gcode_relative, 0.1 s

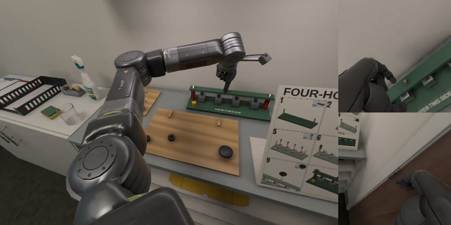R 348 -363 311, 0 0 -100, 100 0 0, 96, tips 15 -12 123, 21 106 124, 4 106 125, -13 107 122, -28 104 102. L 533 468 128, -1 4 -100, -76 -65 -2, 27, tips 15 -18 125, 15 -76 125, 7 -44 74, -10 -40 65, -22 -40 57. Base. Head 62 39. Camera 74 75 490, 31 69 -66, 88 -47 -8

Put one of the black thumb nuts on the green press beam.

T2 G91 G1 X-13.9 Y-1.6 Z-2.8 A0.1 B-0.1 C-4.1 S27.5
T2 M100 (little) -0.3 0.1 1.5
